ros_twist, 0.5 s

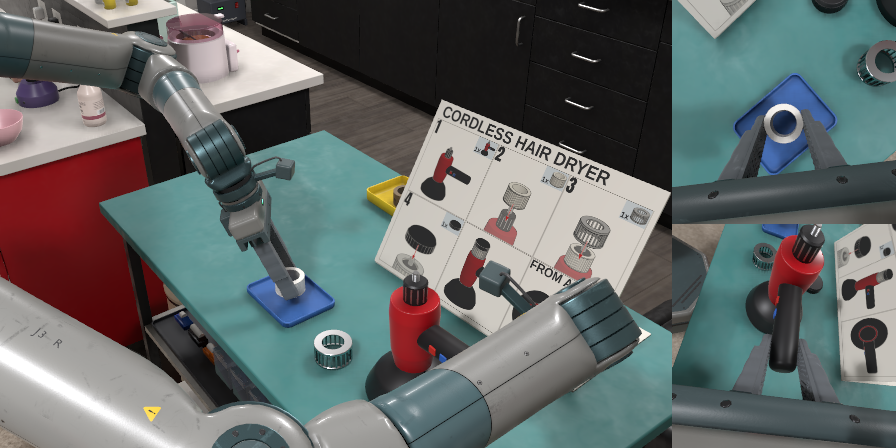R 701 -265 125, -4 64 -77, 93 30 20, 34. L 557 115 38, 35 -9 -93, -25 -97 0, 47. Base. Camera 344 -876 770, 24 81 -53, 95 -30 -3

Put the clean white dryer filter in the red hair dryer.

right_twist: {linear: {x: 0.000, y: 0.000, z: 0.000}, angular: {x: 0.00, y: 0.00, z: 0.00}}
right_gripper: {position: 0.024}
left_twist: {linear: {x: 0.049, y: -0.124, z: 0.177}, angular: {x: 0.00, y: -0.01, z: -0.19}}
left_gripper: {position: 0.037}
cmd_vel: {linear: {x: 0.000, y: 0.000}, angular: {z: 0.000}}
